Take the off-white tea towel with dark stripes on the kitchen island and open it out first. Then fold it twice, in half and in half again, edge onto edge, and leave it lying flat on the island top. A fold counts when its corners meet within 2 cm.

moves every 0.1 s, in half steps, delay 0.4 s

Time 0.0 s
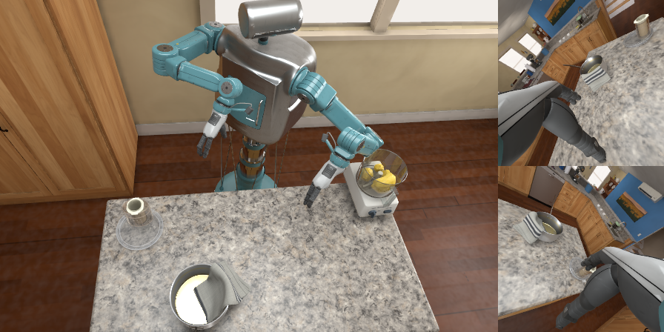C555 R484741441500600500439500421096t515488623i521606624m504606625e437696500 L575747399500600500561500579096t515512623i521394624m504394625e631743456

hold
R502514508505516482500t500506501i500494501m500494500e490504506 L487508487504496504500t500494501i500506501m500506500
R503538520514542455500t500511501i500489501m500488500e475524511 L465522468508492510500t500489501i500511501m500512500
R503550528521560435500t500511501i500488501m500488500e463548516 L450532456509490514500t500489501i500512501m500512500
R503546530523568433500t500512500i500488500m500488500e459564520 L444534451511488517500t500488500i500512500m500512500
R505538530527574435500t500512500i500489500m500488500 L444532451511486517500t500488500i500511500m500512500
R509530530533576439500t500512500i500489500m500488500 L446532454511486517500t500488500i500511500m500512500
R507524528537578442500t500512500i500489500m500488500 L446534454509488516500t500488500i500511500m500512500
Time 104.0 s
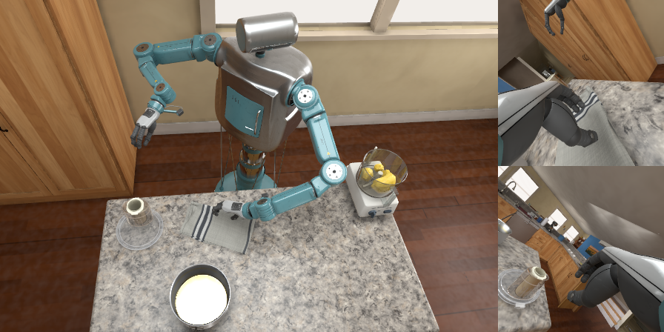C555 R414758452475581447465441427029t515525625i521569626m504569625e401739561 L497813407472596508593529478052t515487625i521420625m504420625e594751422

L514500495
L510500498
hold
hold
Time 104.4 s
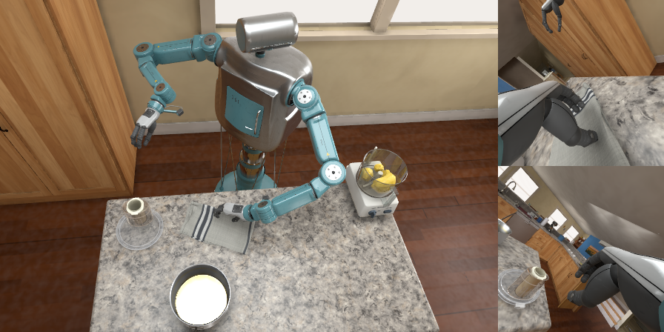C555 R414758452475581447465441427029t515525625i521569626m504569625e401739561 L498816407472596507593529478052t515487625i521420625m504420625e594752423

hold
L500488504
L500476510e510482496
L497480524e510480496
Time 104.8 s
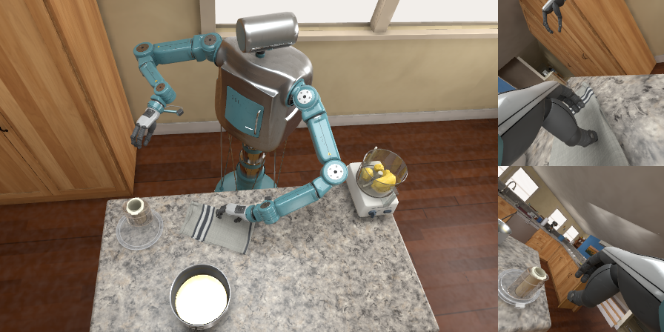C555 R414758452475581447465441427029t515525625i521569626m504569625e401739561 L500816406472596507593529478052t515487625i521420625m504420625e596752423

L494494534
L497508526
L497518512
L500518502
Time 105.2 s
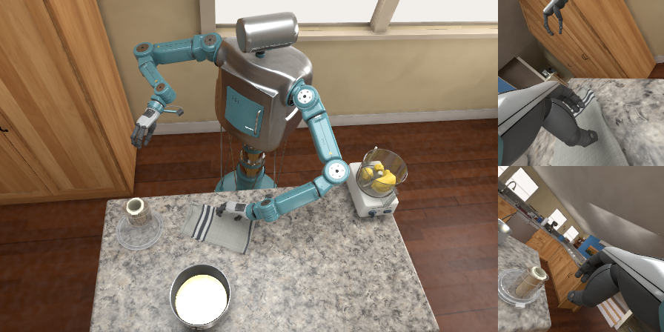C555 R414758452475581447465441427029t515525625i521569626m504569625e401739561 L500813408472596507593529478052t515487625i521420625m504420625e597751423

L502514498
L506508498
L510502496
L514502495
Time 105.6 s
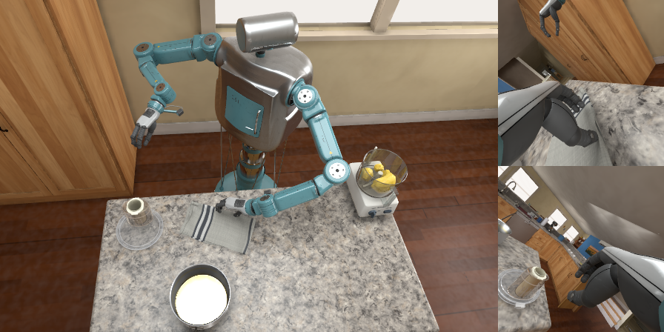C555 R414758452475581447465441427029t515525625i521569626m504569625e401739561 L500815412472596507593529478052t515487625i521420625m504420625e597750423

L514502495
Lt500501500
hold
Lt500502500
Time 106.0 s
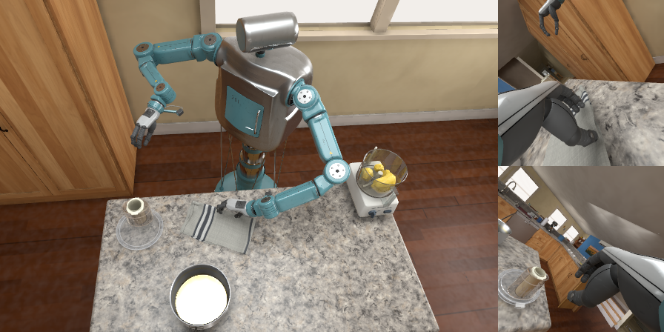C555 R414758452475581447465441427029t515525625i521569626m504569625e401739561 L501816411472596507593529478051t515486625i521420625m504420625e598751423

hold
L500496500
L500480500t500503500
L496462502500500498500t500502500
L467466513497502486500t500501500
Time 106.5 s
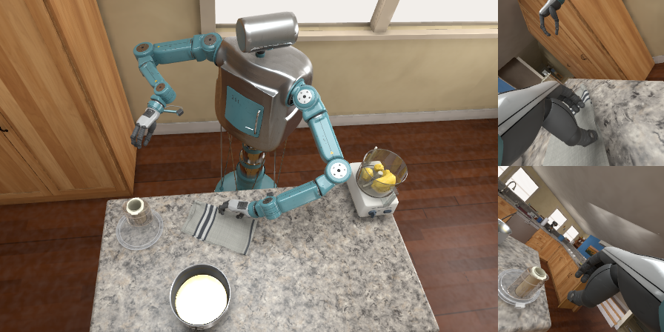C555 R414758452475581447465441427029t515525625i521569626m504569625e401739561 L503816411472596507593529478051t515486624i521420625m504420625e599751424

L435478523493502474500t500499500
L417486526492502466500e402466460
L417486526490502464500
L421486527490502464500
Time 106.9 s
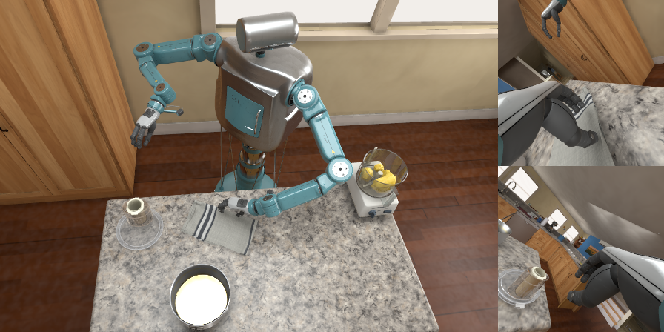C555 R414758452475581447465441427029t515525625i521569626m504569625e401739561 L502812411474596507594527478053t515488624i521420625m504420625e600749423

L421488527490502466500
L423494527492502466500
L425502527491502468500
L435514523493500474500
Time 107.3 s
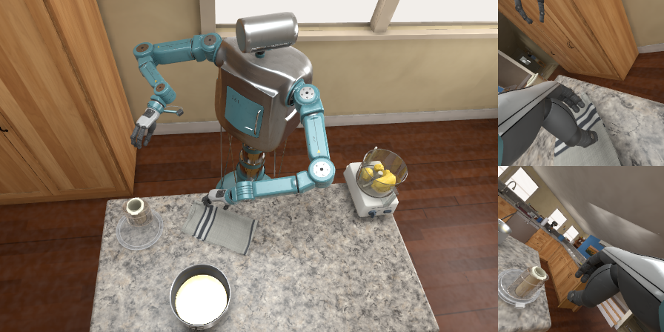C555 R414758452475581447465441427029t515525625i521569626m504569625e401739561 L486809417499600501597501474052t515487624i521420625m504420625e581742416

L449524518493500480500
L471534511497500488500e445508524
L492538504e477512513
L506526498
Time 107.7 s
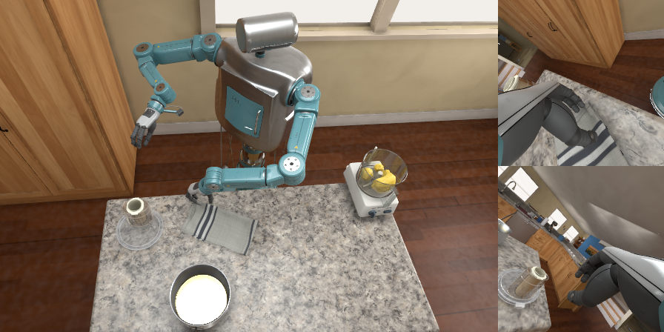C555 R414758452475581447465441427029t515525625i521569626m504569625e401739561 L471808422523597494593476474052t515487624i521420625m504420625e554739416

L512510497
L514502497
L512500497
L510500496
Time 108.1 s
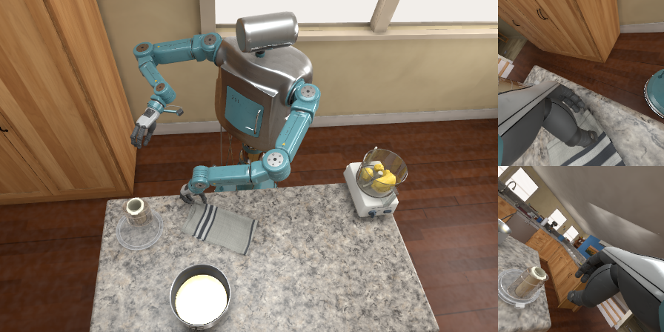C555 R414758452475581447465441427029t515525625i521569626m504569625e401739561 L466815424531595492591468474052t515487624i521420625m504420625e541741421

L510500496
hold
hold
hold
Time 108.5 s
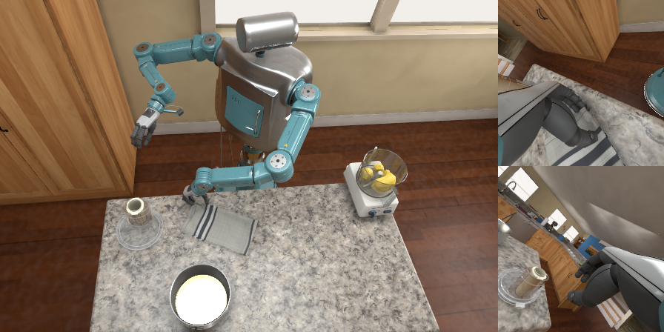C555 R414758452475581447465441427029t515525625i521569626m504569625e401739561 L469816423530595492591469474052t515487624i521420625m504420625e544741420

L496496502
L492488502
L490472502
L494456502500500502500
L504436504499498516500
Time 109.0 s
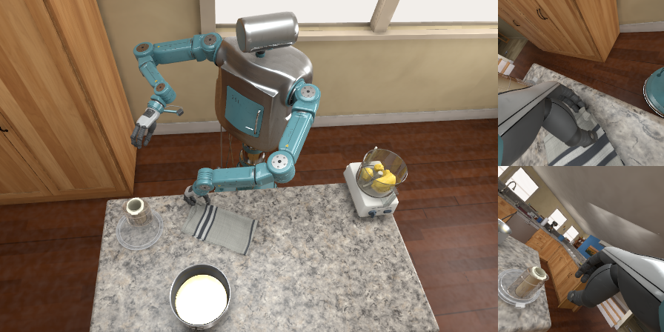C555 R414758452475581447465441427029t515525625i521569626m504569625e401739561 L470816422530595492592469474052t515487624i521420625m504420625e545741420

L516422505501496530500
L534416504500494534500e597464470
L548420502501492530500
L556422498503490528500
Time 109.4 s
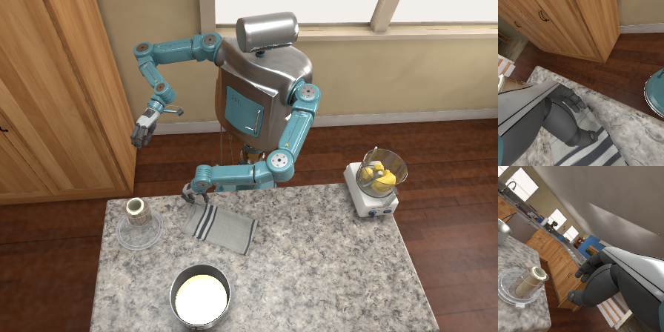C555 R414758452475581447465441427029t515525625i521569626m504569625e401739561 L468810423530595492592469475052t515487624i521420625m504420625e545739419

L564424497503490526500
L570426497501490524500
L570426497501490524500
L568424497501490526500
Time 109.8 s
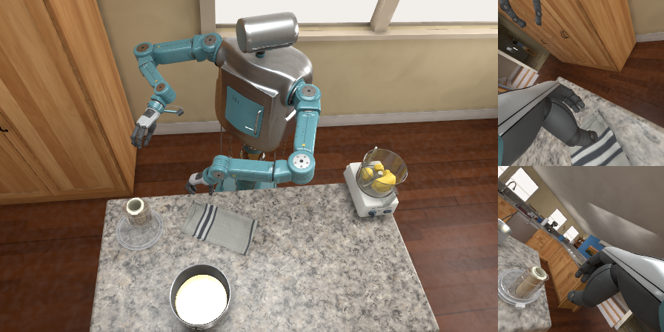C555 R414758452475581447465441427029t515525625i521569626m504569625e401740561 L474793424508599493597490479052t515487624i521420625m504420625e563732413

L564430497501492524500
L540458498501494514500
L514486499
hold
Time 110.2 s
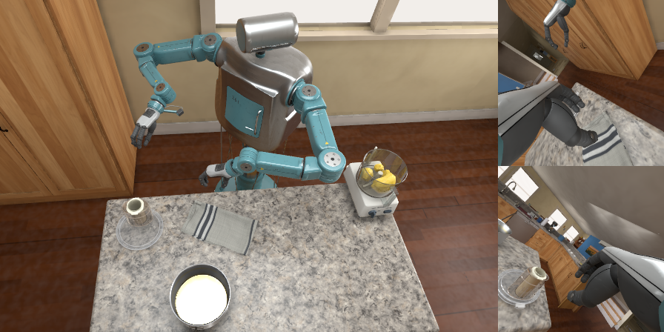C555 R414758452475581447465441427029t515525625i521569626m504569625e401739561 L487777423489599493599510486052t515487624i521420625m504420625e587728415

hold
hold
hold
hold
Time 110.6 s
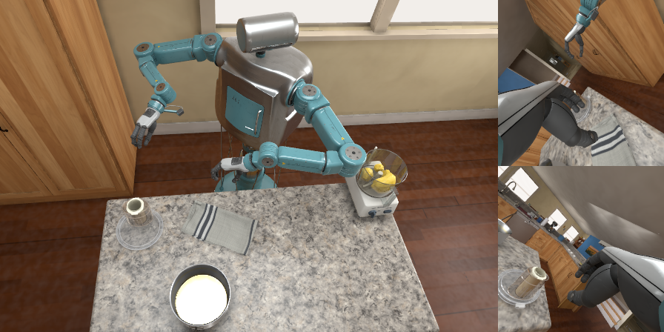C555 R414758452475581447465441427029t515525625i521569626m504569625e401739561 L496767423478597493597521491052t515487624i521420625m504420625e601726419

hold
hold
hold
hold
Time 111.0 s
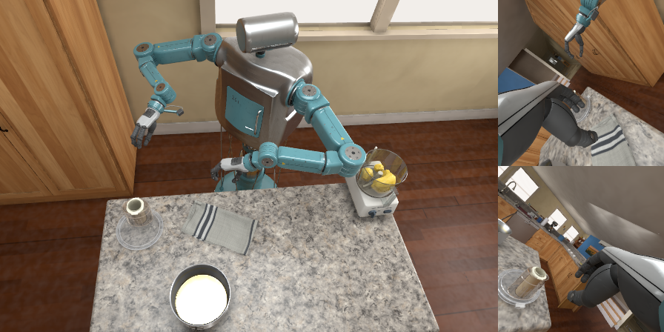C555 R414758452475581447465441427029t515525625i521569626m504569625e401739561 L496767423478597493597521491052t515487624i521420625m504420625e601726419

hold
hold
hold
hold
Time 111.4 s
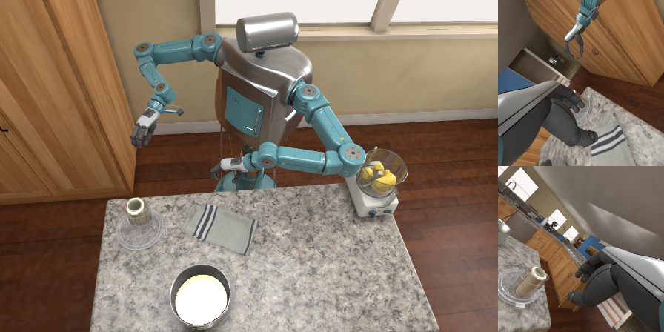C555 R414758452475581447465441427029t515525625i521569626m504569625e401739561 L496767423478597493597521491052t515487624i521420625m504420625e601726419

hold
hold
hold
hold
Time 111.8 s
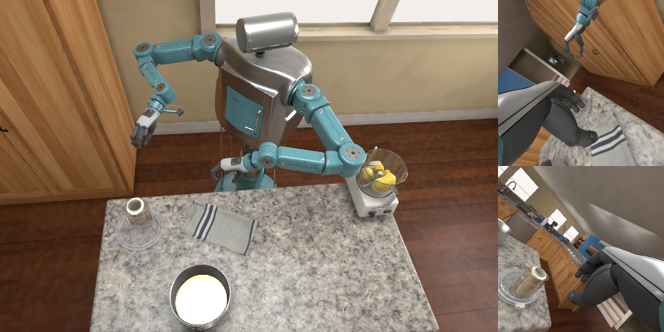C555 R414758452475581447465441427029t515525625i521569626m504569625e401739561 L496767423478597493597521491052t515487624i521420625m504420625e601726419

done
